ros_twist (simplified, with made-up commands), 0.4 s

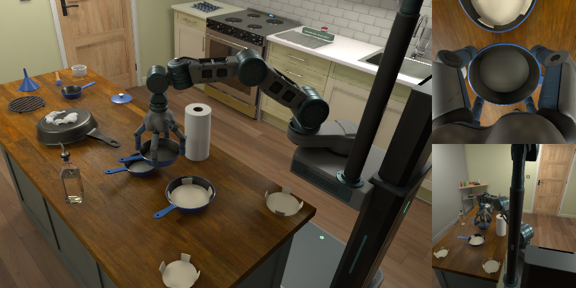R 467 539 115, 0 0 -100, 78 62 0, 138, tips 0 -76 157, 78 0 158, 0 81 158, -79 0 158. Base. Camera -353 1119 818, 57 -60 -56, -70 -72 5

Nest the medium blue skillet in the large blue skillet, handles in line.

twist: {linear: {x: 0.000, y: 0.000, z: 0.000}, angular: {x: 0.00, y: 0.00, z: 0.00}}
gripper: {position: 0.123}
thumb: {thumb_x: 0.000, thumb_y: 0.000, thumb_z: 0.000}
index: {index_x: 0.000, index_y: 0.000, index_z: 0.000}
middle: {middle_x: 0.000, middle_y: 0.000, middle_z: 0.000}
ring: {ring_x: 0.000, ring_y: 0.000, ring_z: 0.000}
cmd_vel: {linear: {x: -0.279, y: 0.000}, angular: {z: 0.003}}
